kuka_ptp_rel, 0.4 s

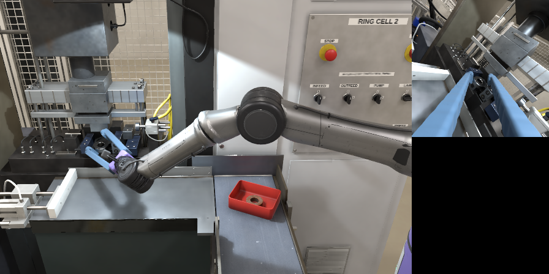R joints -33 74 55 -111 50 96, 1196 402 122, 95 -24 -19, -8 -80 59, 63. Torso joints 207. Camera 13 1018 833, 61 -63 -47, -72 -69 0

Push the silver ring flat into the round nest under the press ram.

PTP_REL {A1 -0.40, A2 -0.64, A3 0.81, A4 0.18, A5 0.37, A6 0.09}
